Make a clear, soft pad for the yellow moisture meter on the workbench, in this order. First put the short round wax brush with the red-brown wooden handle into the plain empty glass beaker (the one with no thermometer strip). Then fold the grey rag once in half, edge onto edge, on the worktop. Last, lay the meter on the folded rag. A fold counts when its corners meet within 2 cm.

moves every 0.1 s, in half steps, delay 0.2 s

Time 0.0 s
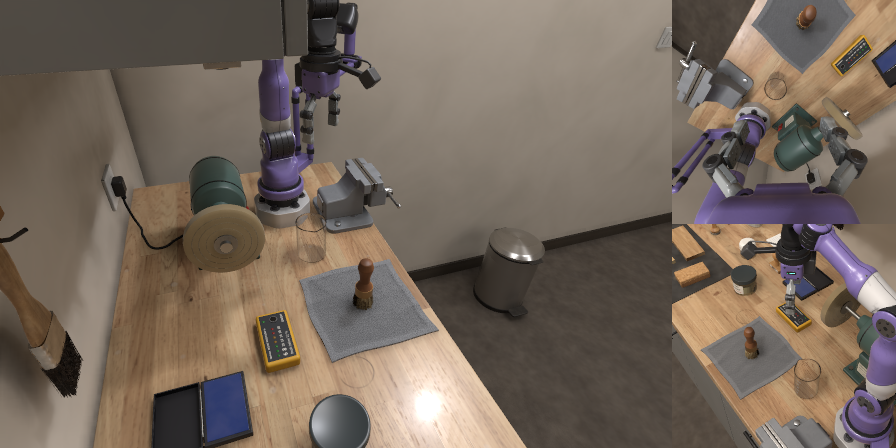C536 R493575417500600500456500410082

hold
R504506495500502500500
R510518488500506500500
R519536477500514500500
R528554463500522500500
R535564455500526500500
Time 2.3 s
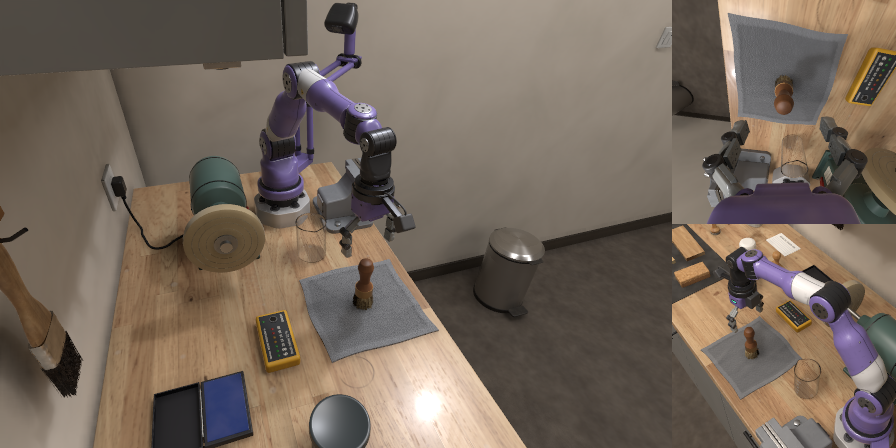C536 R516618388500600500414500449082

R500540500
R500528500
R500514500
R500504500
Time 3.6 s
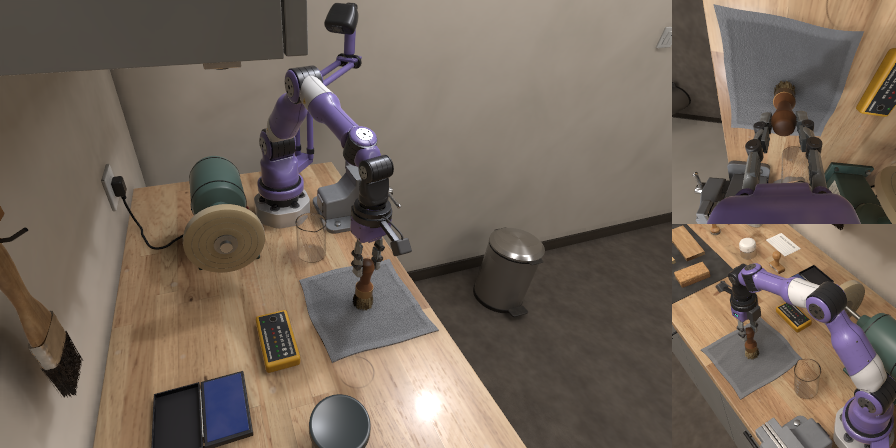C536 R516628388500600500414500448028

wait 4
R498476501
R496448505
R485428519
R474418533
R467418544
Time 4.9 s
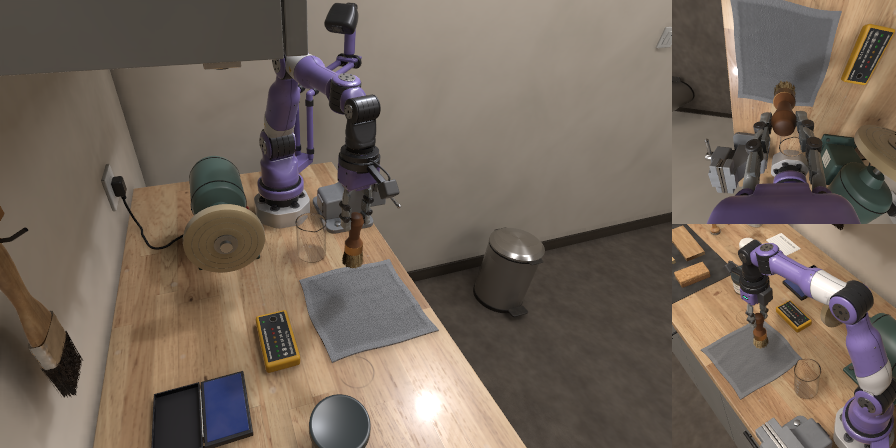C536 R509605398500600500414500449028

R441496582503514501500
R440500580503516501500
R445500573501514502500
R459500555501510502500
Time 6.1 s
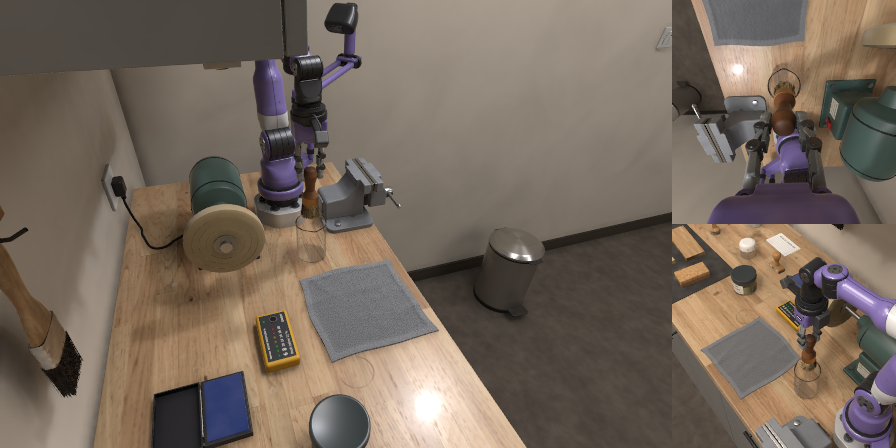C536 R487601428500600500406500466028

R500578500
R500580500
R500576500
R500558500
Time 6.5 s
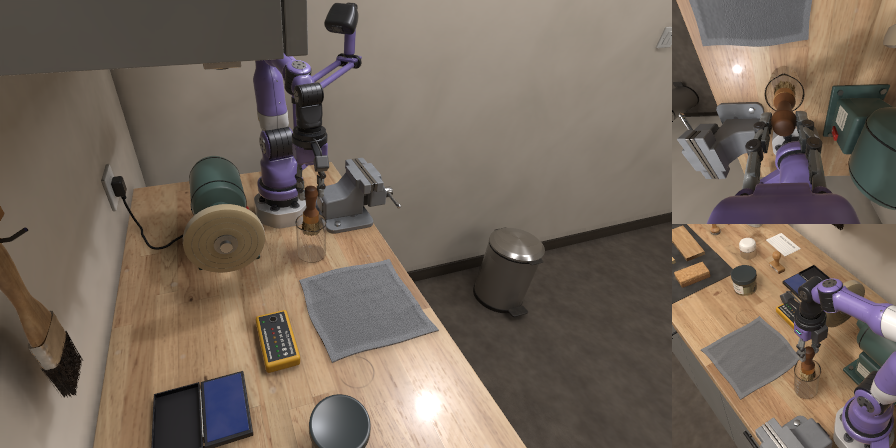C536 R487615428500600500406500466028

R500536500500500500521
R500518500
hold
hold
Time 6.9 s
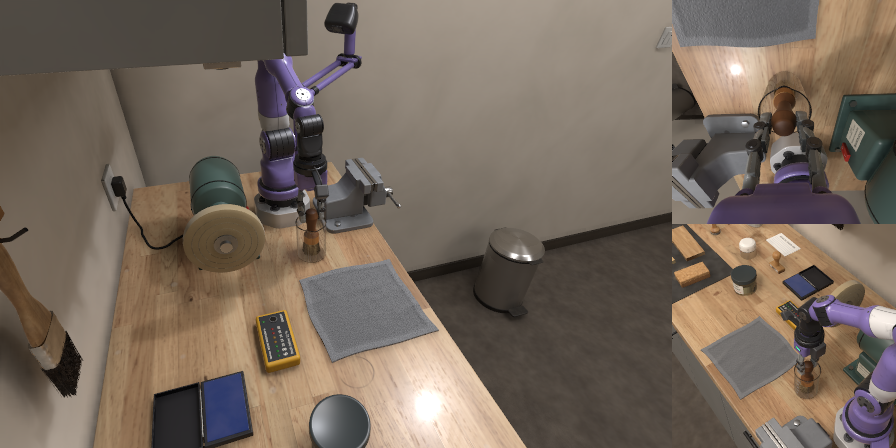C536 R487628428500600500406500466028

hold
hold
hold
hold
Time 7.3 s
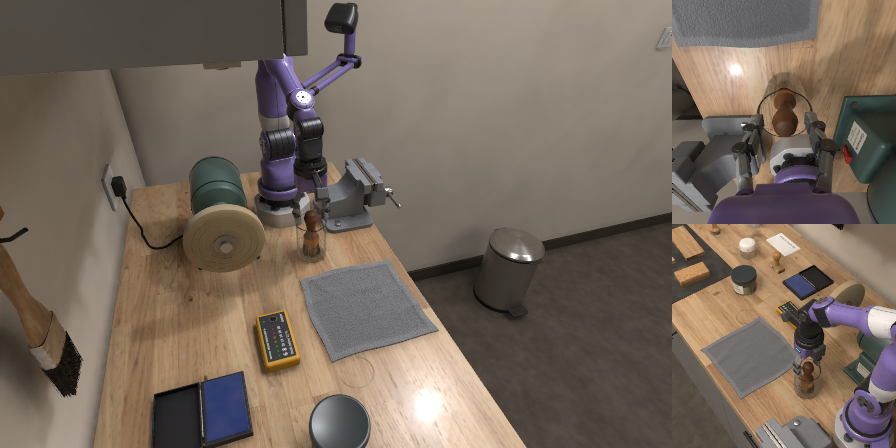C536 R487629428500600500406500466050

R500474500
R504448498
R528446484
R556458469
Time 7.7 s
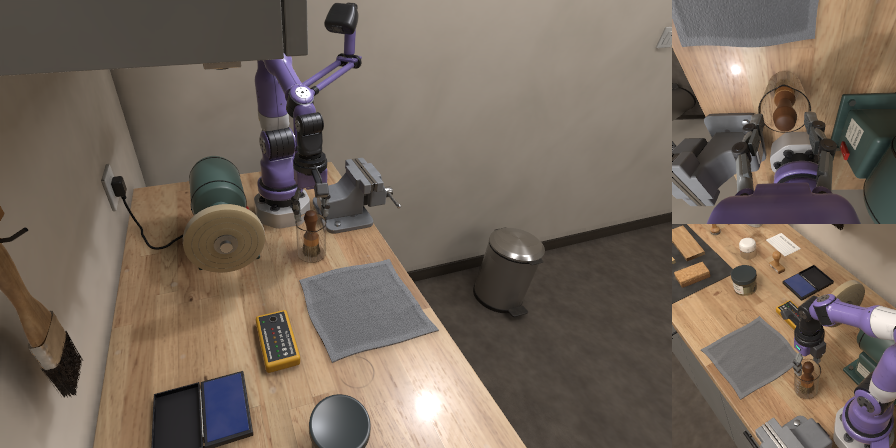C536 R487625428500600500406500466050

R576484459
R585508452500500500495
R587528451
R585540452499500498490
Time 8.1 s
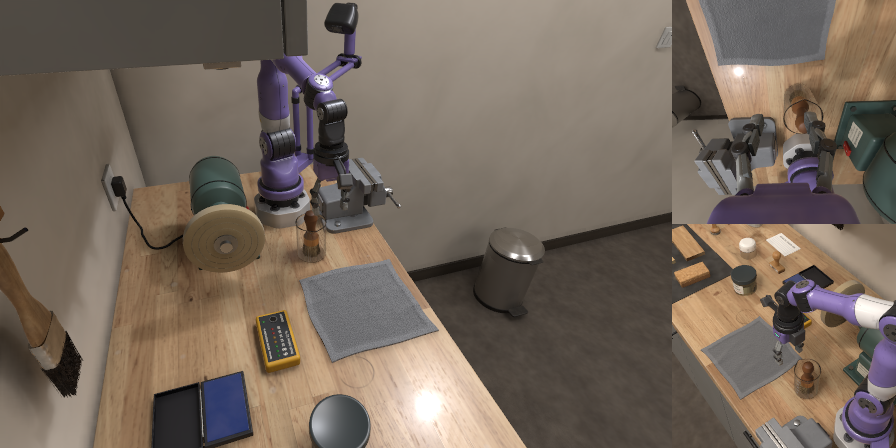C536 R500618421499600501406500466050

R583546452
R583550455499500498485
R581552456
R581552456498500496496
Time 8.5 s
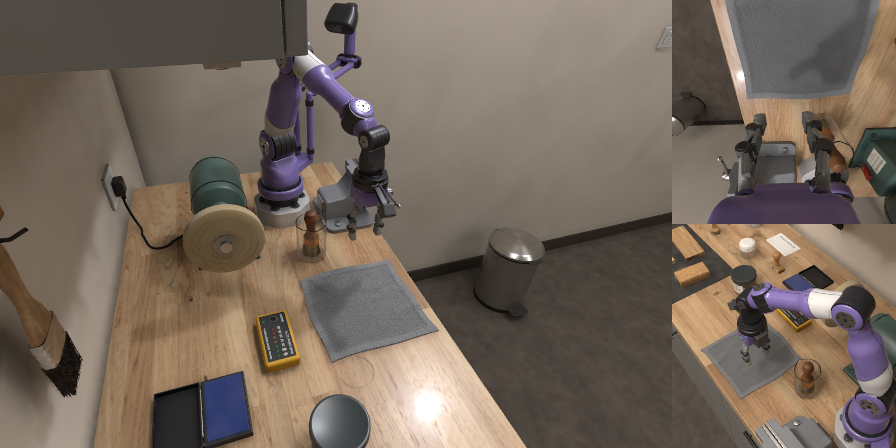C536 R519627410499600501406499466037

R577550458
R570544462
R551532472
R529520483
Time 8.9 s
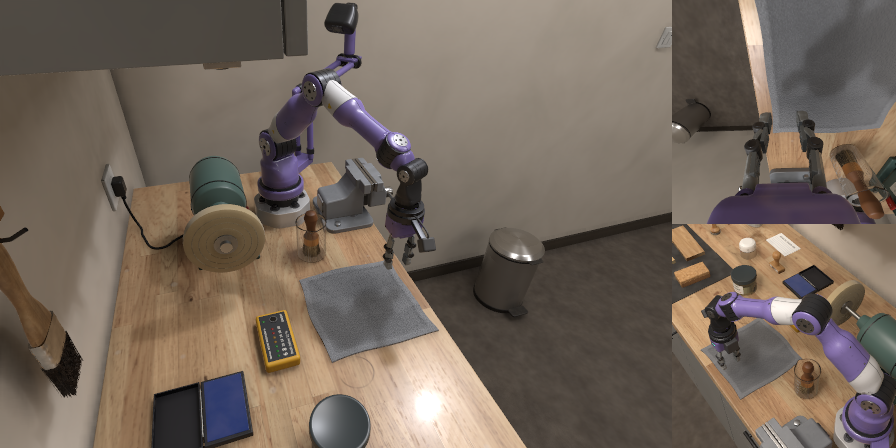C536 R536638400499600501406500466030

R514510493
R505504497
hold
hold
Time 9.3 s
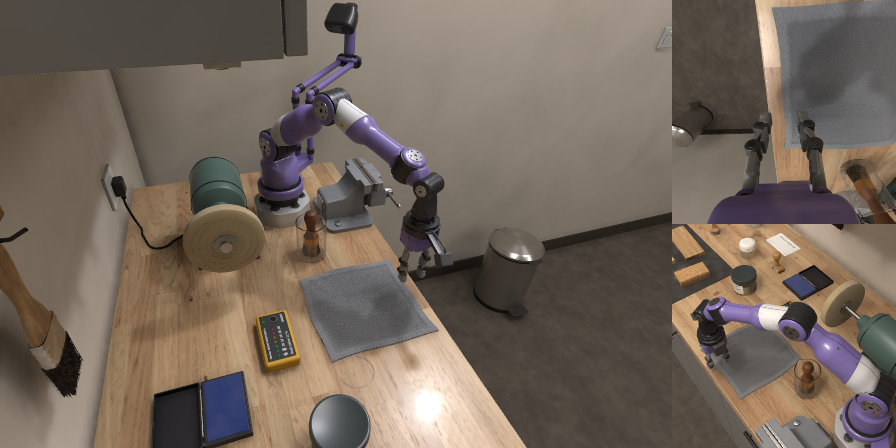C536 R541641397500600500406500466030

R503526496
R505550493
R503552494
R501540497500502500494
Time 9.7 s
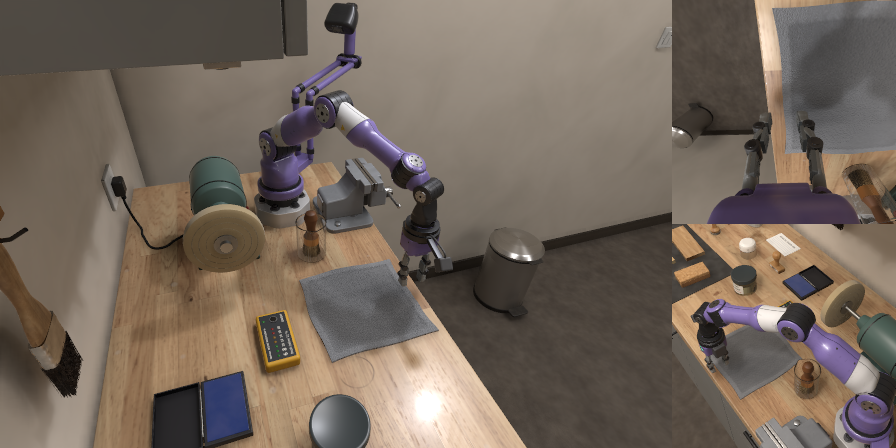C536 R542645397500600500406500466030

R499522498
R499506498498500501489
hold
R498506501502498499493
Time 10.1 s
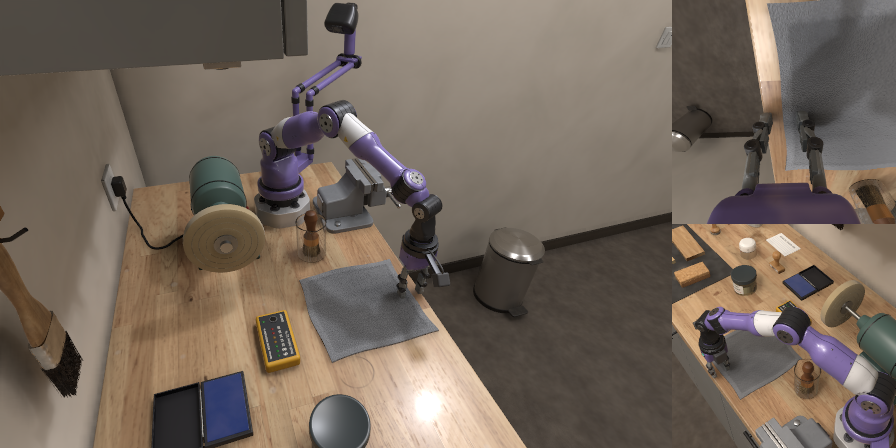C536 R542652396500600500406500467028

hold
R498506501500500500493
R496506500500500500493
hold
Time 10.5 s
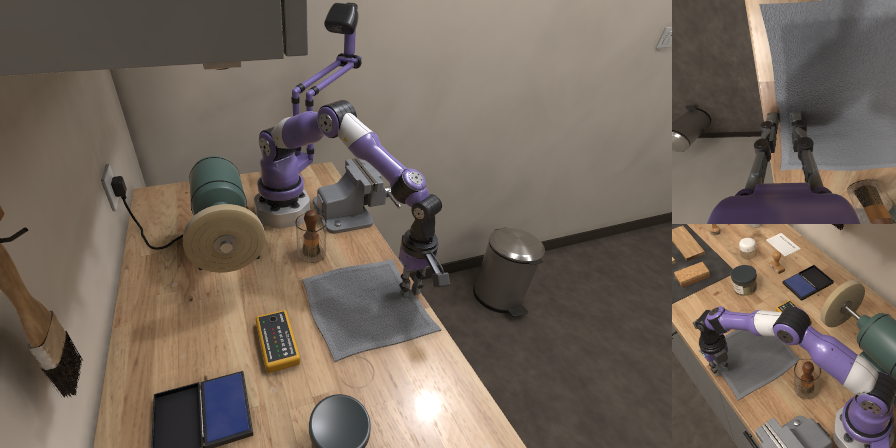C536 R541652396500600500406500466012

R496504502500500500495
R496504500
hold
R496502500
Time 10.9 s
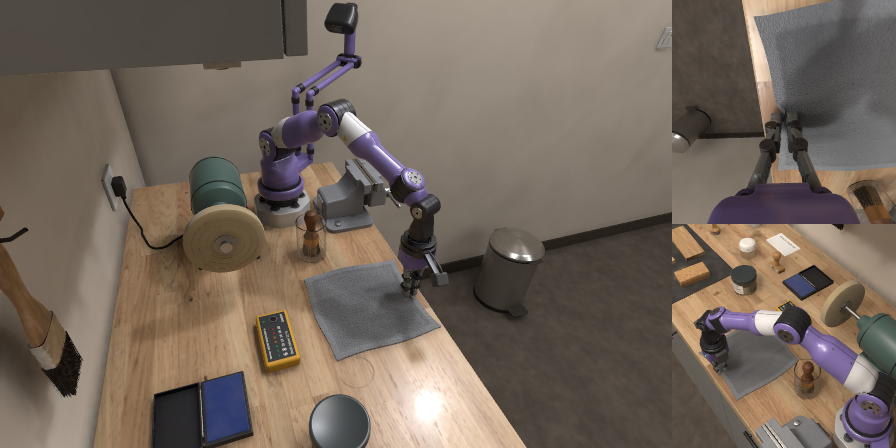C536 R541652395500600499406500466005

R490488498
R484474495
R484468495
R487470496
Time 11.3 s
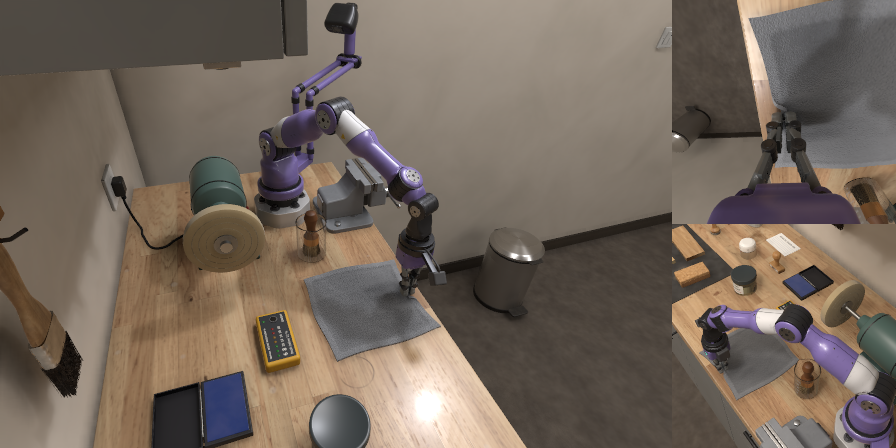C536 R539650395500600500406500466002

R492482497
R497494499
hold
R500500500
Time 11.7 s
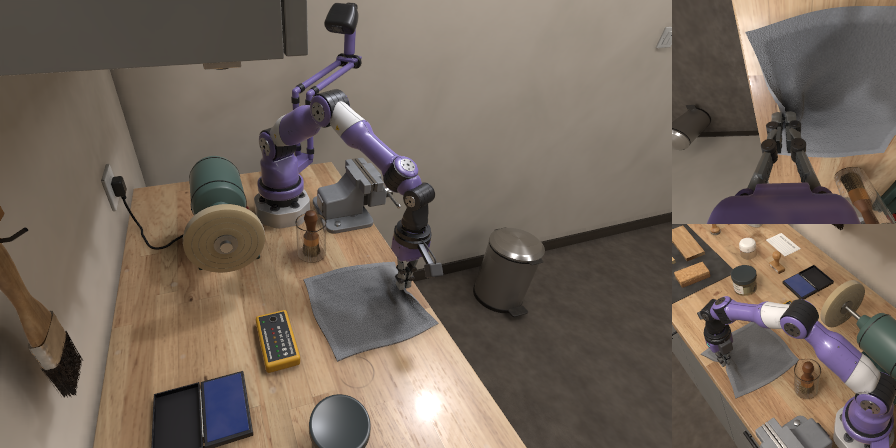C536 R537645394500600500406500466002

R497498499
R478492493
R458486484
R441482477
R430484473
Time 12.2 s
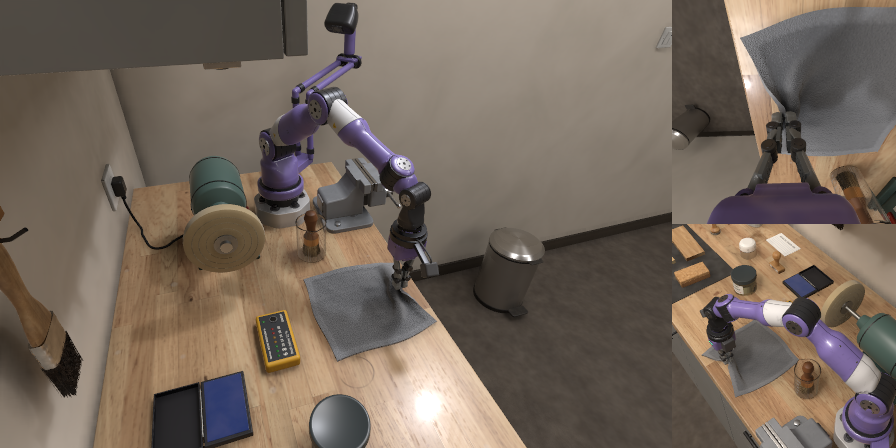C536 R534644393500600500406500466002

R425494471
R423504472
R423512472
R425516473500500500500
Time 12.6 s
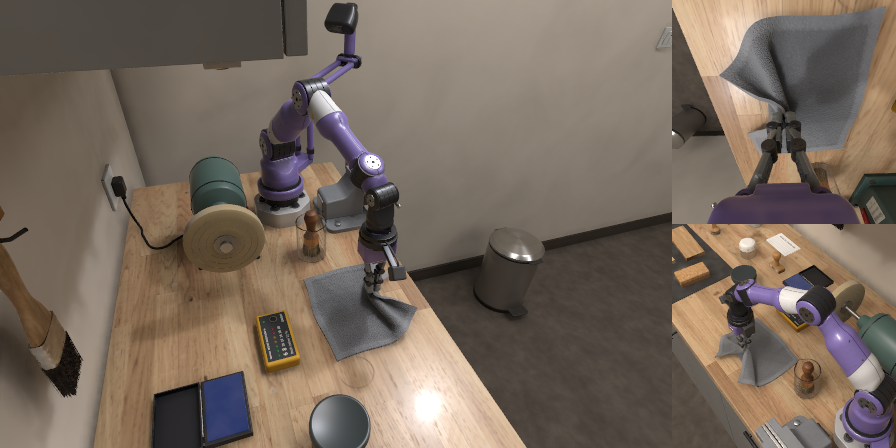C536 R518642387500600500406500466002

R431522475
R439524478
R451524483
R463522485501500502540
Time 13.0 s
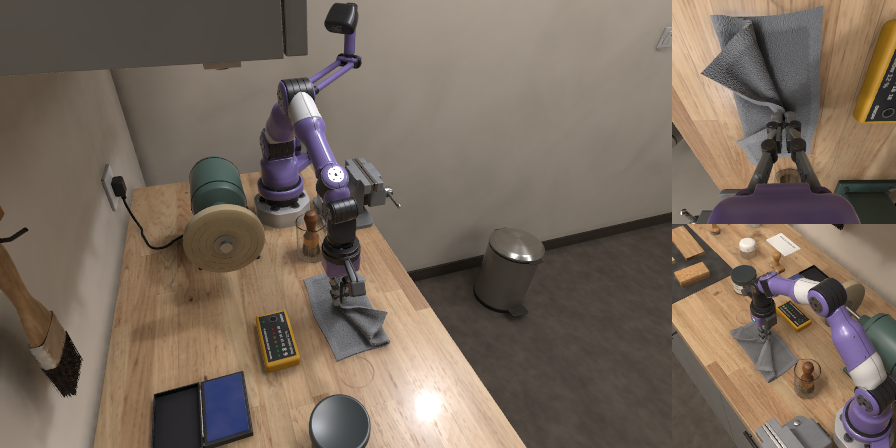C536 R502646382501600500406501466002

R479514490
R492504497498500501500
hold
hold
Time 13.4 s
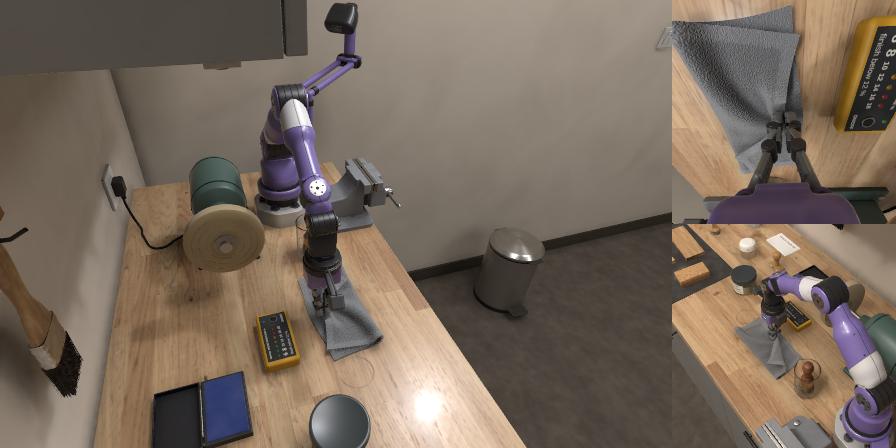C536 R495649379500600501406500466002

hold
hold
hold
hold
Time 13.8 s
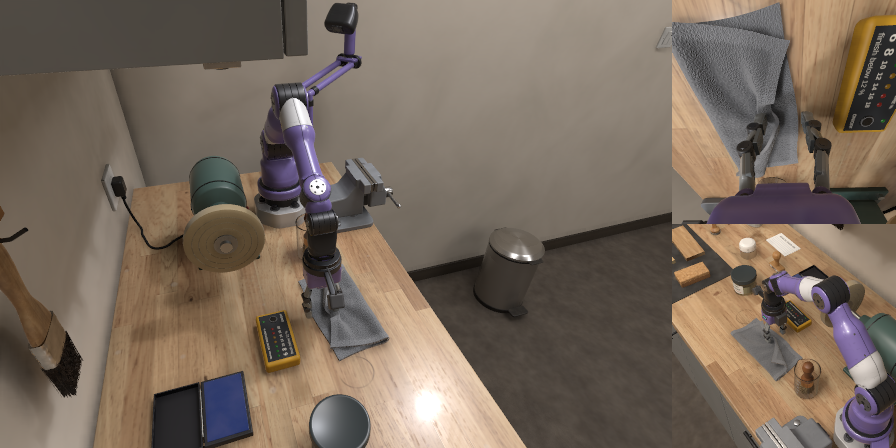C536 R495649379500600500406500466042

hold
hold
hold
R492478497
R479454490500500500510
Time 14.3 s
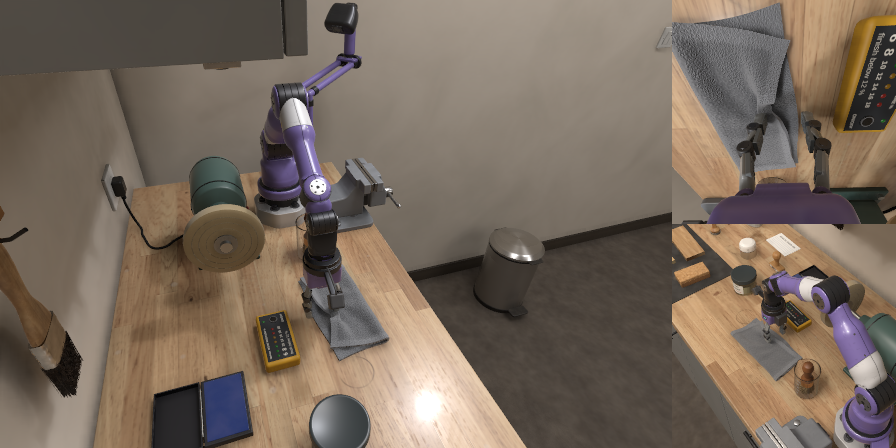C536 R495649379500600500406500466042

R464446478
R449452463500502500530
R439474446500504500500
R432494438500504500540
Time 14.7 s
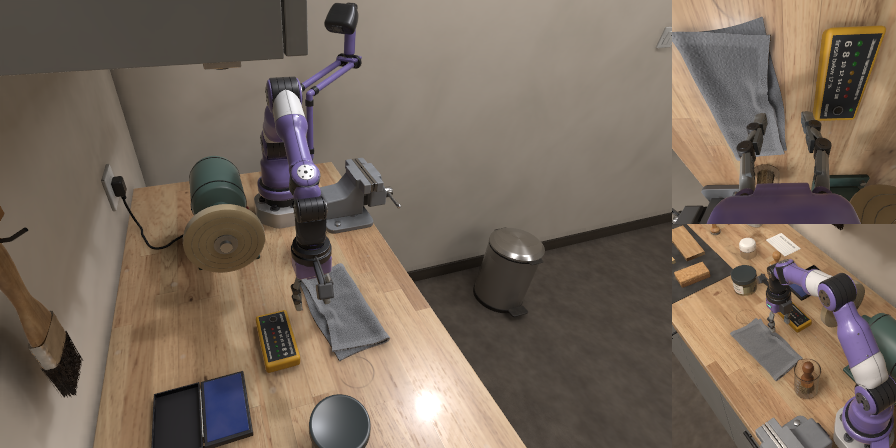C536 R489640376500600500406500466042

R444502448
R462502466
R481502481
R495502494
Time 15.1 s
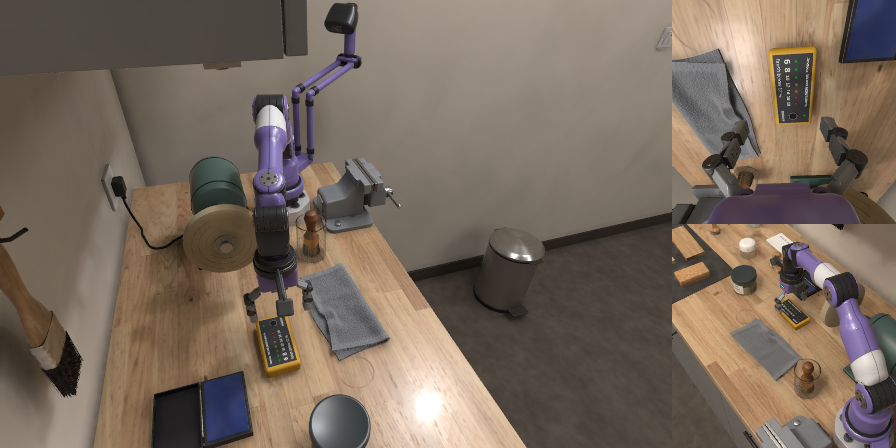C536 R476638365501600500405501468082

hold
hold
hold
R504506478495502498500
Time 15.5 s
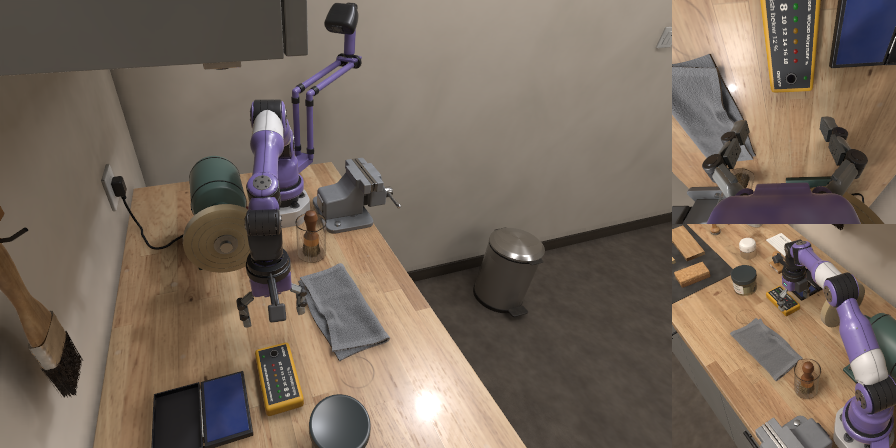C536 R475638363500600500405500468082

R508514455489502497494
R511520434484500495500
R512522422481500494493
R509520435484500495500
